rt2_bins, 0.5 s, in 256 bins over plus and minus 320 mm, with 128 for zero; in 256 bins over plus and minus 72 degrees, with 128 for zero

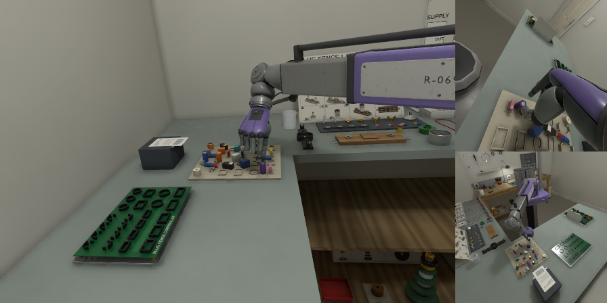R 582 -256 60, 1 -1 -100, 5 100 -1, 10, tips 15 27 122, 15 68 123, 6 36 87, -9 31 78, -18 32 71. Base. Camera 380 432 376, 37 -85 -38, -93 -36 -10

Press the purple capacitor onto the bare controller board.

0 128 127 126 129 129 130 227 128 128 128 128 128 128 128 128 128 128 128 128 128 128 128 128 128 128
